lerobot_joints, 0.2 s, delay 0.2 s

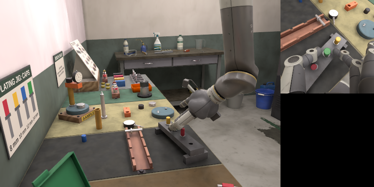R joints -11 58 -10 137 47 -62 123, 501 -132 78, 56 -46 -69, -59 -81 6, 30, tips 0 -28 176, 30 113 167, 0 26 178, -30 108 170. Torso joints 950. Camera 687 592 425, -7 -95 -30, -100 9 -4
{"j1.pos": -11.2, "j2.pos": 58.4, "j3.pos": -10.4, "j4.pos": 137.3, "j5.pos": 46.7, "j6.pos": -62.2, "j7.pos": 123.2, "grip.pos": 20, "thumb_x.pos": 0.0, "thumb_y.pos": -27.6, "thumb_z.pos": 175.7, "index_x.pos": 30.3, "index_y.pos": 113.2, "index_z.pos": 166.6, "middle_x.pos": 0.0, "middle_y.pos": 25.8, "middle_z.pos": 178.1, "ring_x.pos": -30.3, "ring_y.pos": 107.7, "ring_z.pos": 169.5, "t1.pos": 950.4}

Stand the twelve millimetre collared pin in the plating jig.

{"j1.pos": -10.0, "j2.pos": 51.6, "j3.pos": -11.6, "j4.pos": 139.3, "j5.pos": 41.8, "j6.pos": -55.1, "j7.pos": 117.4, "grip.pos": 24, "thumb_x.pos": 0.0, "thumb_y.pos": -31.6, "thumb_z.pos": 175.7, "index_x.pos": 30.3, "index_y.pos": 126.2, "index_z.pos": 155.5, "middle_x.pos": 0.0, "middle_y.pos": 28.8, "middle_z.pos": 178.0, "ring_x.pos": -30.3, "ring_y.pos": 124.6, "ring_z.pos": 157.1, "t1.pos": 950.5}
